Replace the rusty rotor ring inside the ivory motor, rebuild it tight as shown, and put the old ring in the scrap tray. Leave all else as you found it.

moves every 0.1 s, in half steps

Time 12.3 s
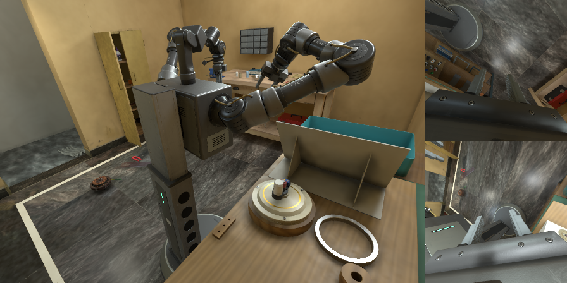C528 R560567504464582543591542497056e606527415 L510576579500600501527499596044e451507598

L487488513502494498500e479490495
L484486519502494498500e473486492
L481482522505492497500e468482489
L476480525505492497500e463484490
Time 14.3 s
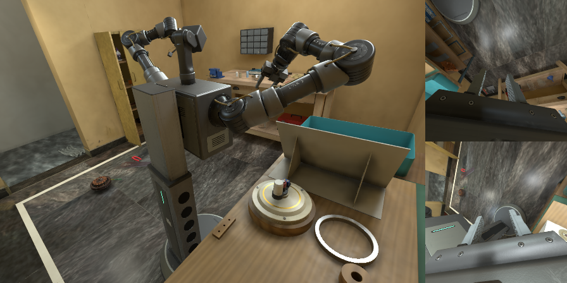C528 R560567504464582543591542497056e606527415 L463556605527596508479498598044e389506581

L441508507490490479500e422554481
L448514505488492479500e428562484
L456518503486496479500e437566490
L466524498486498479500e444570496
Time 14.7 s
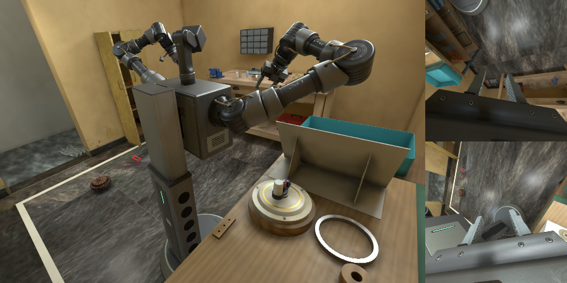C528 R560567503464582543591542497056e606527415 L453559606541591501475510596044e374519579

L474526496487500477500e449576499
L481528494487504477500e456578503
L490528492485508476500e467578509
L500528490486510479500e478574516
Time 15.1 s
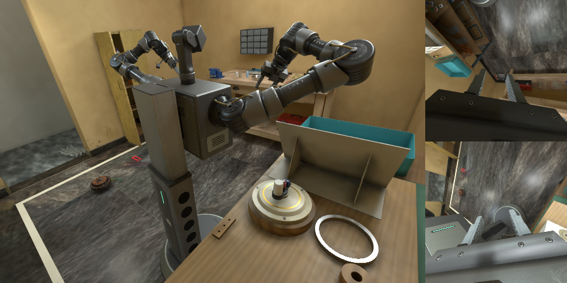C528 R560566503464582543591542497056e606527415 L450564605556583491481524595044e365534579

L511528488486512479500
L518526485488516479500
L524520483490518481500e504566530
L531516482492520482500e511562533
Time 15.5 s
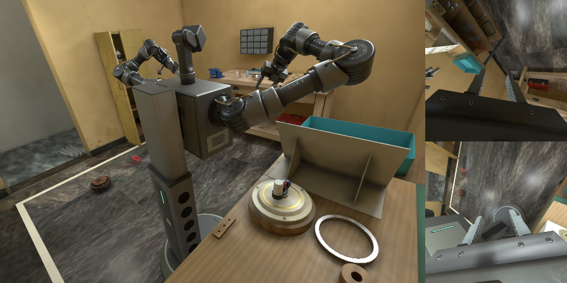C528 R560567504464582543591542497056e606527415 L453569602565573478495533594044e364549584

L535512479491522484500e518558539
L540508478493524484500e526550541
L540504476495526487500e529542543
L542500477497526487500e534534542
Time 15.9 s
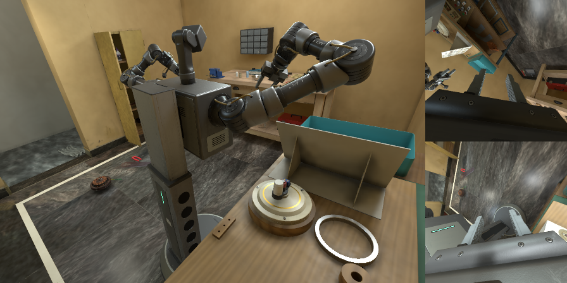C528 R560567504464583543591541497056e606527415 L461570598567565464514536592044e368559592

L541496474500526490500e536522541
L541494474502524490500e536516539
L539490472504524493500e539506535
L535488471504524493500
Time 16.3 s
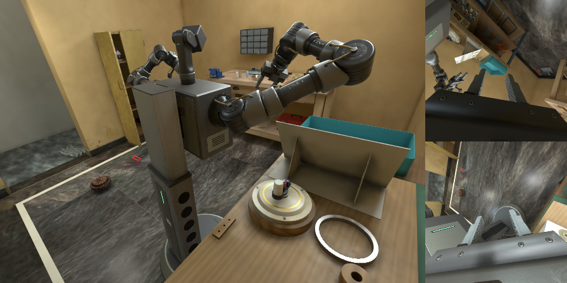C528 R560567504464583543591541497056e606527415 L469569593564561454532534589044e376562599

L533486472505524495500
L528486474507524497500
Re500502500 L526484475509522498500e537478527
L524484475508520500500e531472519
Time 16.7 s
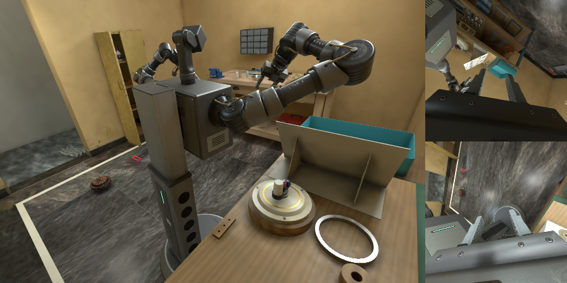C528 R560567504464582543591542497056e606527415 L474567588558562447545529584044e384560605

L522482474510518500500e528466514
L518482475510518500500e528464512
L515486481510514502500e525466510
L512486484510512502500e521466507
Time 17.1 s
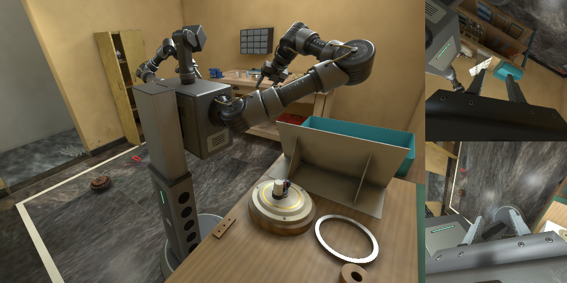C528 R560567503464582543591541497056e606527415 L478563583551567446554524580044e389554607

L508486483510512502500e518468504
L505486485510512502500e516466502
L505486487510510502500e515464499
L505488489509506504500e511466498
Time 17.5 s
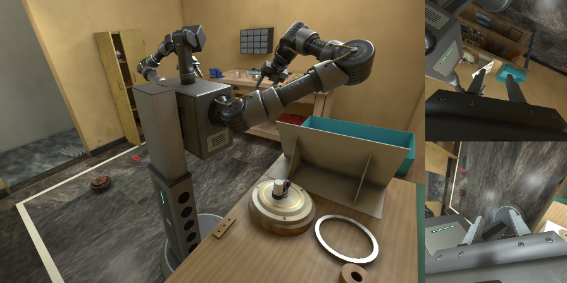C528 R560567504464583543591541497056e606527415 L479561580546571447560519578044e392547608

L502490490507506504500e505470495
L500490492508504502500
L499492494508504502500
L499492494506504501500e503478495
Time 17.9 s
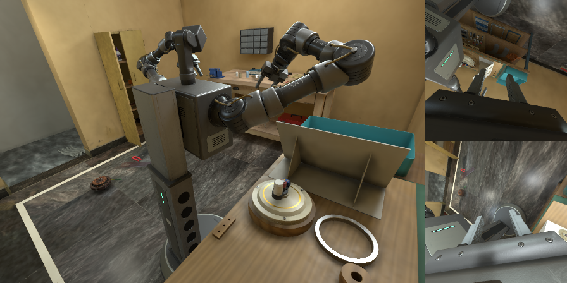C528 R560567504464583543591541497056e606527415 L479559579543575449562516577044e394542607

L501494496503504503500
L499494496503502503500
L498496498
L498496498504500501500
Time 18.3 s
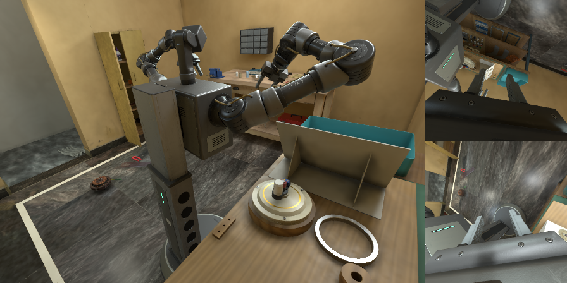C528 R560567504464582543591541497056e606527415 L479558578541576450563516576044e394539606

L500498500
hold
hold
B500500499
B500500495
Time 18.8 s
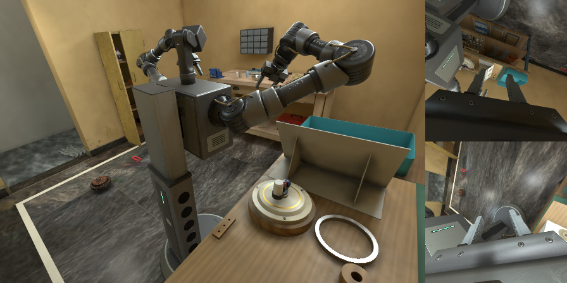C528 R560567503464583543591541497056e606527415 L479558578541577451563515576044e395538606

B500500488
B500500481
B500500475
B500500469
